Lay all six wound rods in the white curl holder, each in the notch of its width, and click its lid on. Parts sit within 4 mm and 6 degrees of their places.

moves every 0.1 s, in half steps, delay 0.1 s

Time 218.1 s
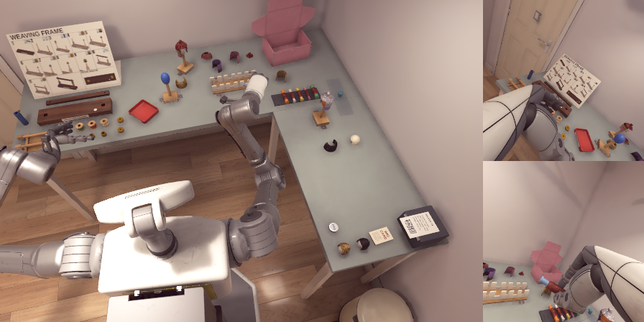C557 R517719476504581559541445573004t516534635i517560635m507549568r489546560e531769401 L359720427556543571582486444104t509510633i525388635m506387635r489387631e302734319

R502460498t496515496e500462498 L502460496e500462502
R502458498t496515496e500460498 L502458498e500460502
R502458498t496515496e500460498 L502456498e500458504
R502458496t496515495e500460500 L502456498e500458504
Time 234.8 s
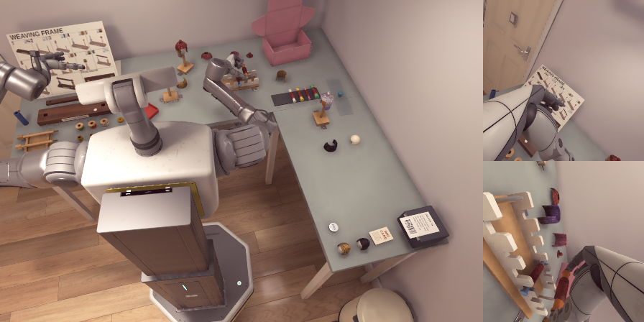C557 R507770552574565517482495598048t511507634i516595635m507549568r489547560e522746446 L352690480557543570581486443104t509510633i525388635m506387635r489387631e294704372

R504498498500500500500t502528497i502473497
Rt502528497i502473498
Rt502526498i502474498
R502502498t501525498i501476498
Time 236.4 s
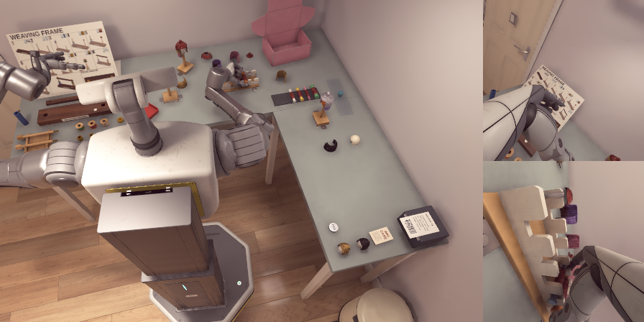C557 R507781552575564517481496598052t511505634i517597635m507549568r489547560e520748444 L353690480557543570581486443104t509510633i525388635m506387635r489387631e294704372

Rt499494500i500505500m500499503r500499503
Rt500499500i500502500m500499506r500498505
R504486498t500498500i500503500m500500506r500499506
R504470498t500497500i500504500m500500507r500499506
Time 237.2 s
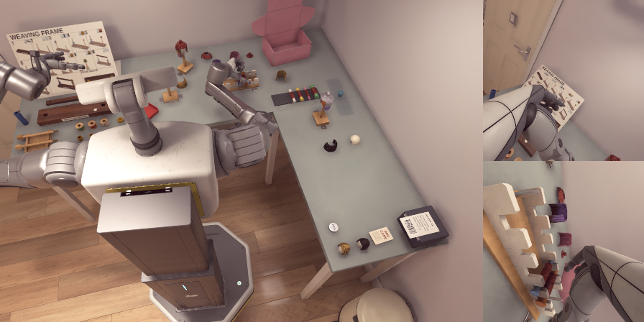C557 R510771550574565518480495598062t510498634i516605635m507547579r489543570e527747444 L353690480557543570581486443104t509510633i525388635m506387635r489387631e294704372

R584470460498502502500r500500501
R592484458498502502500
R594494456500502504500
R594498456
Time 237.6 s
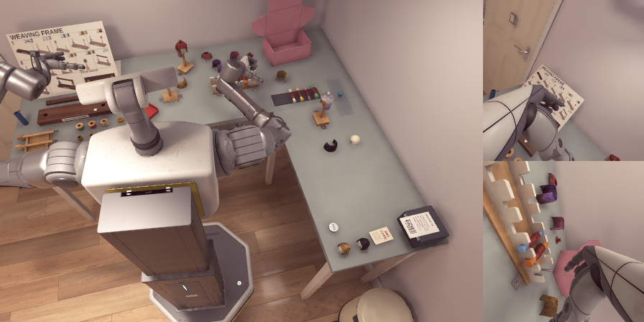C557 R526765543573566517481496598062t510498634i516605635m507547580r489543571e539748437 L353689480557543570581486443104t509510633i525388635m506387635r489387631e294704371

R592500456500502502500e570496452
R592500456498502502500
R592504458498502504500
R588510460
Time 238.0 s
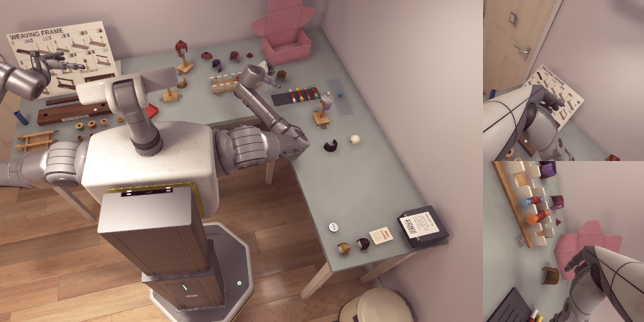C557 R546765533572568517482496598062t510498634i516605635m507547580r489543571e555748425 L353689480557543570581486443104t509510633i525388635m506387635r489387631e294704371

R572522464
R554532472500500502500
R534536484
R518534492
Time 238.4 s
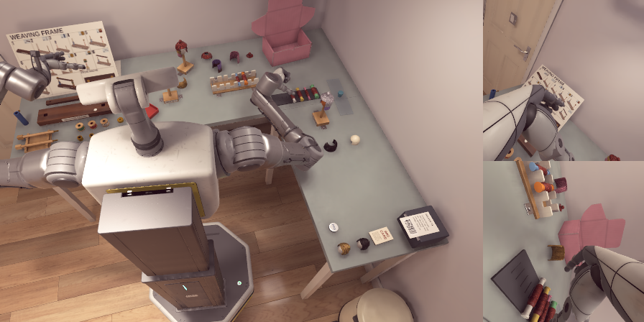C557 R562770526570569516482495598062t510498634i516605635m507547580r489543571e564748414 L353689479557543570581486443104t509510633i525388635m506387635r489387631e294704371

R506522496
R500508496
hold
R500498498
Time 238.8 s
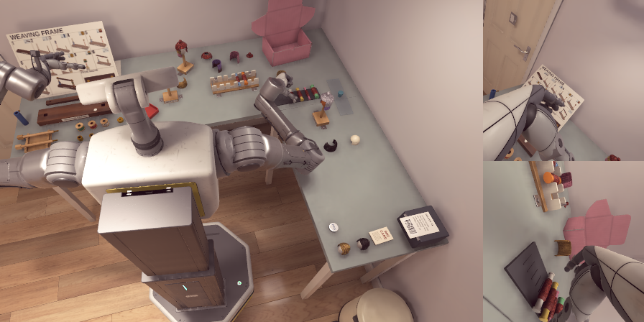C557 R564775525570569516482495598062t510498634i516605635m507547580r489543571e564749411 L353690480557543570581486443104t509510633i525388635m506387635r489387631e294704372

hold
R504508500
R508520502
R508528500
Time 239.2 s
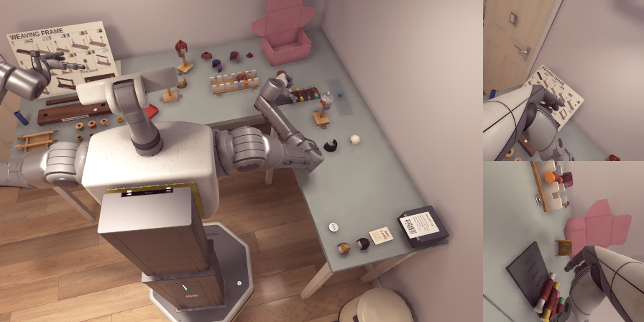C557 R565778525570569516482496598062t510498634i516605635m507547580r489543571e564749411 L353690480557543570581486443104t509510633i525388635m506387635r489387631e294704372

R506530500t500501500i500499500
R504528498t501504500i500495500
R502520498t501508500i500492500
R502512498t502510500i500490500
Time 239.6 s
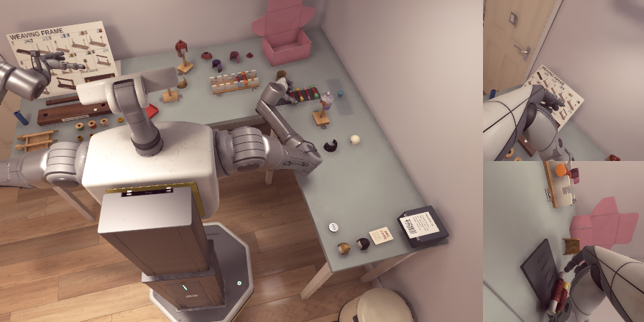C557 R565783525570569516482496598058t510500634i517602636m507547580r489543571e563751410 L353689480557543570581486443104t509510633i525388635m506387635r489387631e294704372

R500506498502502500500t500507501i500493501r500500499
R500502498t501521499i501479499m500500497r500500497
R502502498500500500500t502536496i502464496
Rt503543492i504458492m500500496r500500497
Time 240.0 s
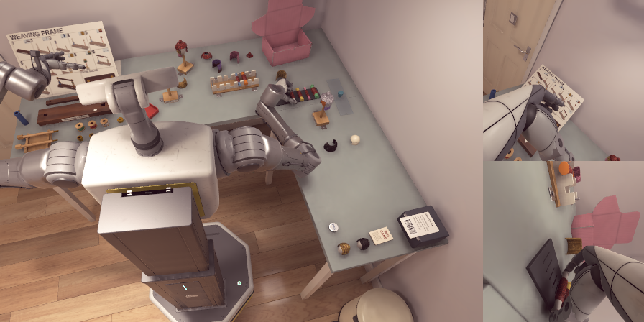C557 R565785525570569516483495598048t511506634i516595636m507547578r489543570e562752410 L353690480557543570581486443104t509510633i525388635m506387635r489387631e294704372

Rt503543492i504458492m500500497r500500497
R500498498t503542492i504459492m500500497r500500497
R500490498t502540493i502460493m500500497r500500497
R500478500t502538494i502462494m500500497r500501497
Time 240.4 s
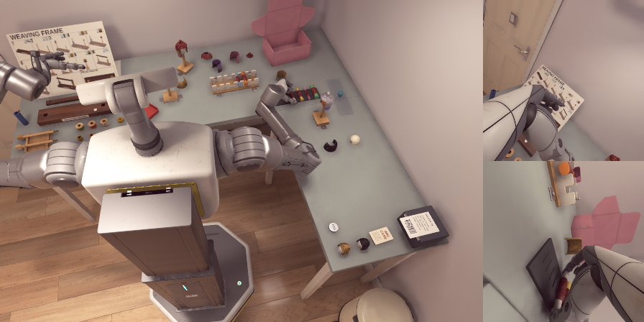C557 R565784525571569516483495598047t512508634i517595636m507547574r489543566e562752410 L353690480557543570581486443104t509510633i525388635m506387635r489387631e294704372

R498462500t502535495i502465495m500500497r500501497e512484512
R494448502t502534495i503466495m500500497r500501497
R482438510500500498500t502534495m500500497
R466434518t502534495m500501497r500501498
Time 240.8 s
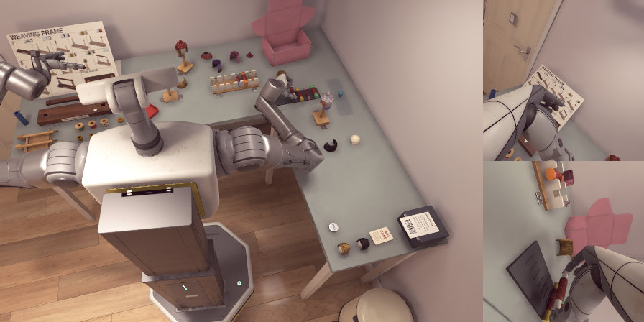C557 R564776526571569516483495598047t511508634i517595636m507547570r489544562e564749412 L353689480557543570581486443104t509510633i525388635m506387635r489387631e294704372

R444446530500500498500t502533495i502467495
R426464540500500496500t502533495m500501499r500502499
R416480546t502533495
R414492548502500496500t502532496i501469496
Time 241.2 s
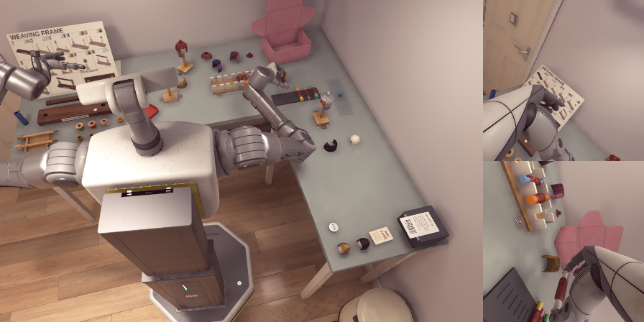C557 R551766534572567516482496598048t511507634i518594636m507548568r489546560e558747422 L353690480557543570581486443104t509510633i525388635m506387635r489387631e294704372

R412498548t502531496i501470496
R414498546502498498500t502530497i501472497
R416500544502498498500t501529497e434488556
R420504544500498498500t501529497
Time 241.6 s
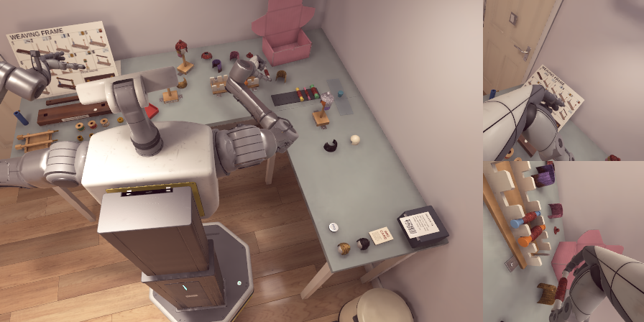C557 R529766546574565517482495598048t511507634i517594636m507548568r489547560e539747438 L353690480557543570581486443104t509510633i525388635m506387635r489387631e294704372

R430510538500498498500t501529497
R444516530t502531497i501471497
R462522520t502531496
R480526510t502532496i502470496
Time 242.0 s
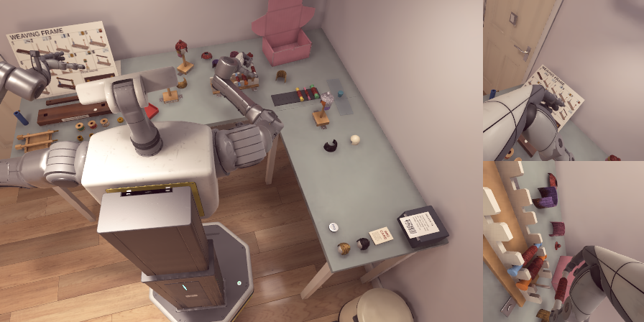C557 R517768553575564517482496598049t511507634i517594636m507548568r489547560e529745445 L352690480557543570581486443104t509510633i525388635m506387635r489387631e294704372

R494520502t502533496i502469496
R502508498502500500500t502532496
R502500498t502532496
Rt502532496i502470496
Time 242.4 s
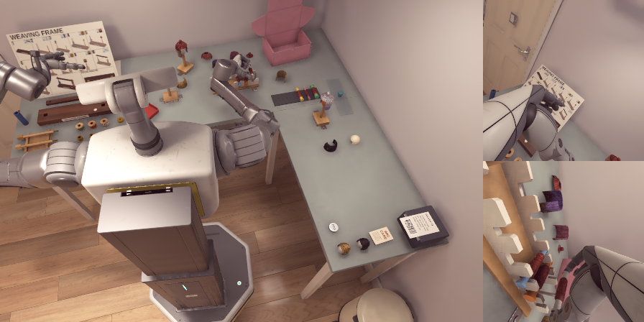C557 R516772554575564517482495598048t511507634i517594636m507548568r489547560e526745445 L353690480557543570581486443104t509510633i525388635m506387635r489387631e294704372

R502500498t502532496
R504514498t502531496
R504530496498500500500t502531496
R502536496t502531497i502471497
R502532498t501526498i501475498
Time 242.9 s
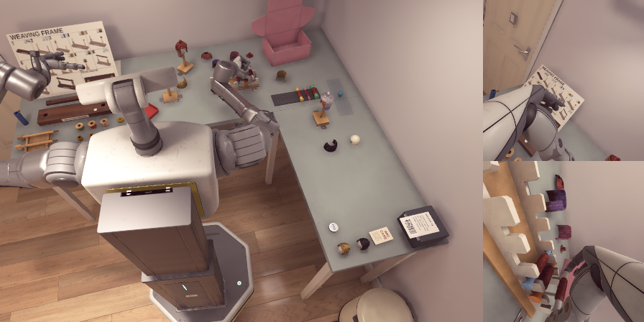C557 R516775554575564517482496598048t511507634i517594636m507548568r489547560e525746445 L353690480557543570581486443104t509510633i525388635m506387635r489387631e294704372

R502520498t500511500i500490500
R500510498t500500499i500501500
Rt500499500
hold
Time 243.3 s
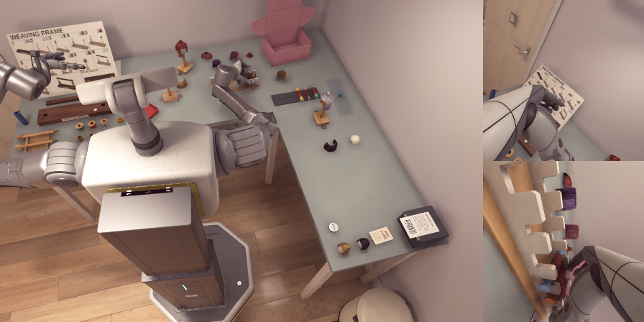C557 R516781554575564517482496598050t511506634i516595636m507548568r489547560e524747444 L353690480557543570581486443104t509510633i525388635m506387635r489387631e294704372

R502498498i500501500
Rt500499500i500502500
Rt499496500i500505500m500499502r500499502
Rm500499506r500499505
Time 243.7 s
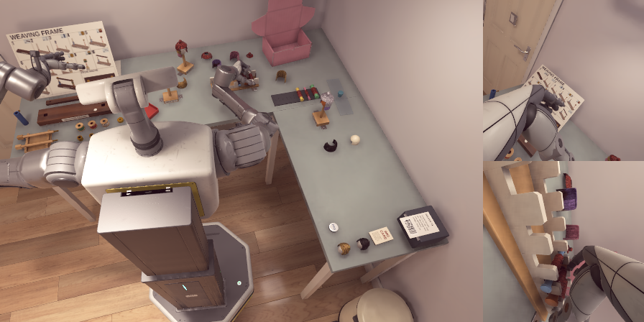C557 R516781554575564517482496598053t511504634i516598636m507548568r489547560e524747444 L353690480557543570581486443104t509510633i525388635m506387635r489387631e294704372

R502490498m500500506r500497507
R504474498t500497500i500504500m500500507r500498507
R510458494m500500506r500499505
R520448490t500498500m500500505r500500503
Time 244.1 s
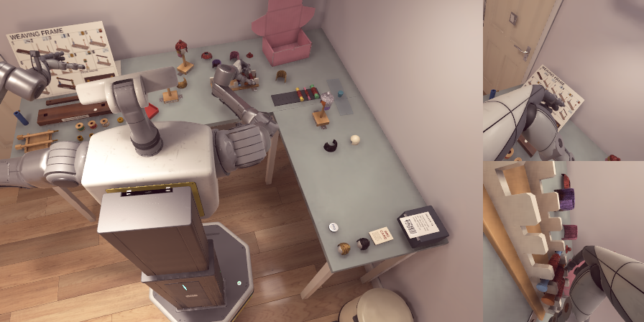C557 R516778554575564517481496598059t510500634i516602636m507547575r489544567e525747444 L353690480557543570581486443104t509510633i525388635m506387635r489387631e294704372

R538446482500502502500r500500502
R560450472m500500502e556494486
R580466462498500502500e570496472
R590482458e572502460
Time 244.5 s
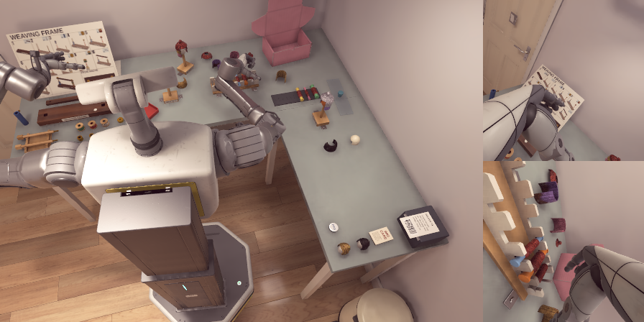C557 R523767550574565517482496598062t510498634i516605636m507547580r489544571e534746442 L352690480557543570581486443104t509510633i525388635m506387635r489387631e294704372

R594494456500502502500e570504454
R594498456500502504500
R594498456
R594500456500500502500
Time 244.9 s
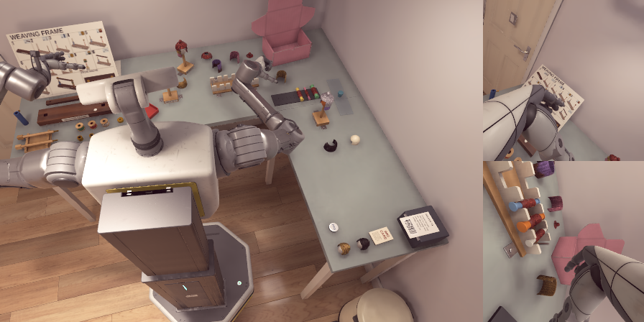C557 R543765541573567516482496598062t510498634i516605636m507547580r489544571e550746432 L353689480557543570581486443104t509510633i525388635m506387635r489387631e294704371

R592502456
R590508458500500502500
R578518464
R562528470500502502500
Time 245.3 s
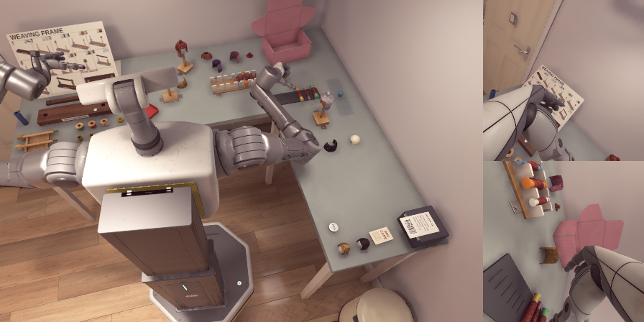C557 R563766532572568517482495598062t510498634i516605636m507547580r489544571e563746419 L353689480557543570581486443104t509510633i525388635m506387635r489387631e294704371

R542534480
R520536488
R508526494
R502512496
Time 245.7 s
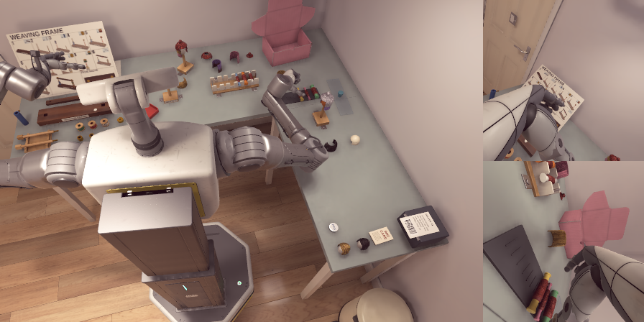C557 R573774527571568516482495598062t510498634i516605636m507547580r489544571e567747411 L353689480557543570581486443104t509510633i525388635m506387635r489387631e294704372

hold
hold
hold
R504510500
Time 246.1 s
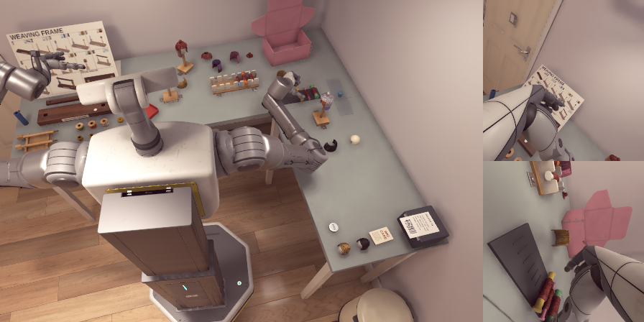C557 R573775527571568516483495598062t510498634i516605636m507547580r489544571e567747411 L353689480557543570581486443104t509510633i525388635m506387635r489387631e294704372

R508522502
R508530502
R506530500t500501500i500499500e496502502
R504526498t501505500i500495500
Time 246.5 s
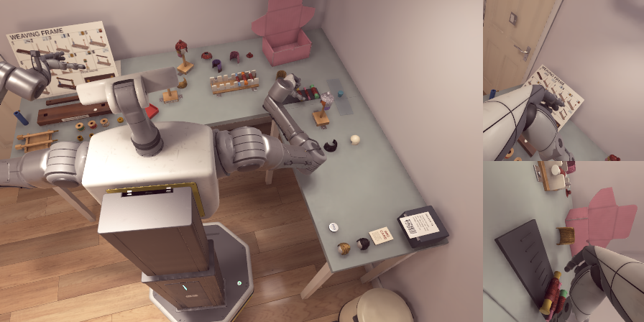C557 R574780527571568516483495598062t510498634i516605636m507547580r489544571e566748411 L353690480557543570581486443104t509510633i525388635m506387635r489387631e294704372

R502518498t501508500i500492500
R500512498t502510500i500490500
R500506498t500505500i500496500m500500499
Rt501518500i501482500m500500497r500500498
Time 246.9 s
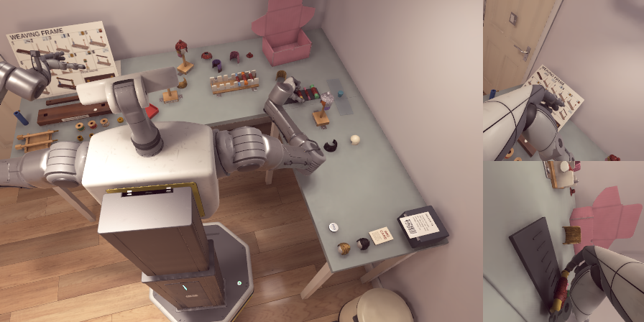C557 R575784527571568516483495598051t511505634i516597636m507547580r489544571e565749410 L353689480557543570581486443104t509510633i525388635m506387635r489387631e294704372

Rt502534496i502467496m500500496r500500497
Rt503543493i504458493r500500497
Rt503542493m500500497r500500497
R500496498t503540493i503460493m500500497r500500497
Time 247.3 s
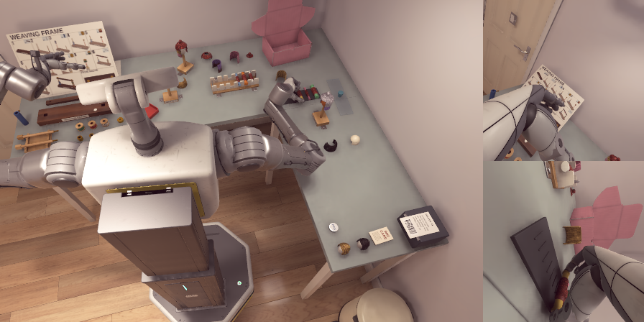C557 R575784527571568516483495598047t511507634i517595636m507547576r489544568e565749410 L353690480557543570581486443104t509510633i525388635m506387635r489387631e294704372

R500486498t503538494i502463494m500500497r500500497
R500472500t502536494i501464494m500500497r500501497
R494452500t502534495i502466495m500500497r500501497
R486438500t502532496i502468496m500500497r500501497
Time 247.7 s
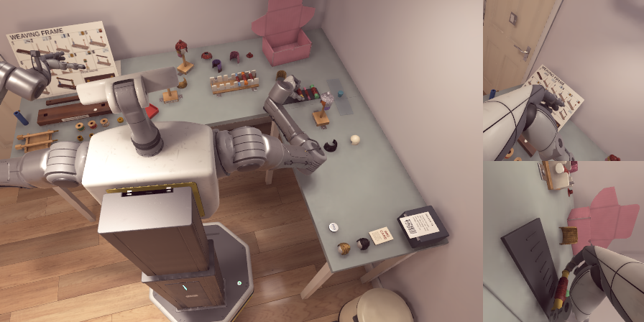C557 R574781528571568516482495598048t512508634i517595636m507547573r489544564e566748411 L353690480557543570581486443104t509510633i525388635m506387635r489387631e294704372

R464432504t502530496i502470496m500500497r500501497
R438434510t502529497i502471497m500501497
R414456512500500498500t501528497r500501499
R400478516t501528497i501472497
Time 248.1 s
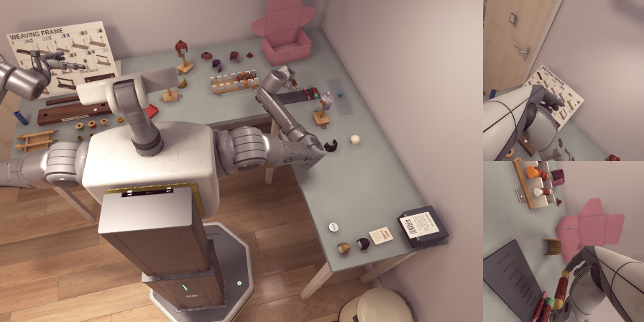C557 R561766530571568516482495598048t511507634i517595636m507548568r489546561e563746418 L353689480557543570581486443104t509510633i525388635m506387635r489387631e294704372

R392490516t502529497
R394496516t502530496i501470496e438512550
R394498516500500498500t502531496e436508548
R394498516t502531496e430508546
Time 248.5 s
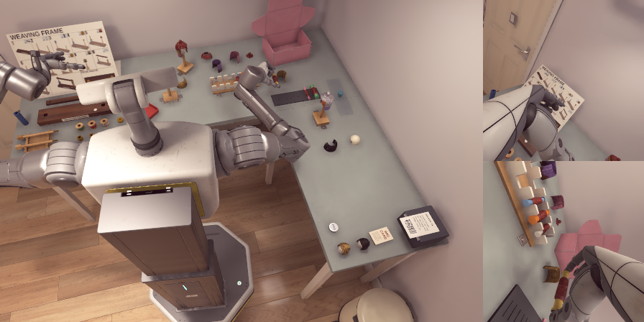C557 R541765533572567516482495598048t511507634i516595636m507548568r489546561e553749425 L353690480557543570581486443104t509510633i525388635m506387635r489387631e294704372

R392498516t501530496
R392500516500498500500t501530497i502471497
R394500516t501529497i502472497
R396498514t501528497i502473497
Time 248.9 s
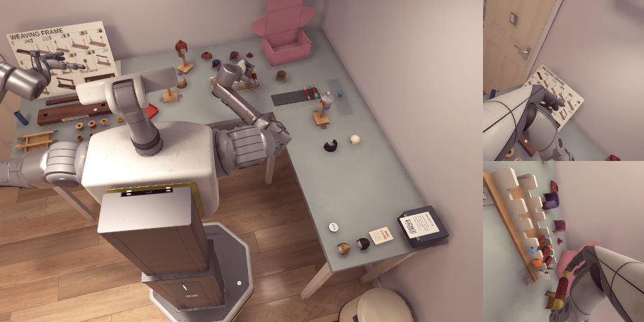C557 R517765537573567517482495598048t511507634i516595636m507548568r489546561e537751435 L353690480557543570581486443104t509510633i525388635m506387635r489387631e294704372

R394498514500500500500t501528497
R394498516t501528497e418484538
R396500516502498498500t501528497
R400502514t501528497
